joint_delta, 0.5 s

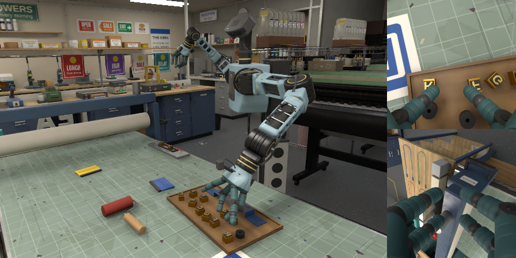R joints 148 80 -103 115 88 -107 -113, 420 -401 455, 52 -24 -82, -63 54 -56, 18, tips 19 -17 131, 19 17 131, -19 17 131, -19 -17 131. L joints 86 122 -111 80 119 -36 53, 251 742 88, 54 20 -82, 37 -93 1, 112, tips 19 92 115, 19 -92 115, -19 -23 131, -19 23 132. Torso joints 721. Base. Camera 318 1440 514, 0 -97 -26, -100 1 -3

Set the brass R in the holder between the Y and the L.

R500500500500500500500499t500500499i500500501m500500501r500501499 L559448434381545498458500t500500500i500500499m500500500r500500500 B500500500
